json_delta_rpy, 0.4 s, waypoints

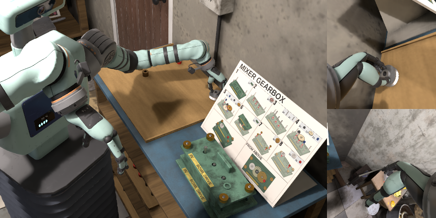R 432 -135 1312, 0 0 -100, 100 0 0, 81, tips 13 -10 103, 18 89 104, 3 90 105. L 252 666 876, 0 0 -100, -97 -25 0, 20, tips 13 -21 104, 20 -52 105, 6 -53 104. Base. Camera 817 -455 1848, -46 60 -65, 80 60 0

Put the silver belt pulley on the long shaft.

{"right": {"position": {"x": 0.0, "y": 0.2, "z": 0.0}}, "left": {"position": {"x": 0.3, "y": 0.4, "z": 12.8}, "rotation": {"roll": -0.1, "pitch": 0.1, "yaw": -0.5}, "grip": 0.04, "thumb": {"thumb_x": 0.1, "thumb_y": -9.7, "thumb_z": -1.8}, "index": {"index_x": -0.3, "index_y": 5.2, "index_z": -0.9}, "middle": {"middle_x": 0.1, "middle_y": 4.6, "middle_z": -0.8}}, "base": {"forward": -0.1, "left": 0.0, "turn_left": 0.0}}
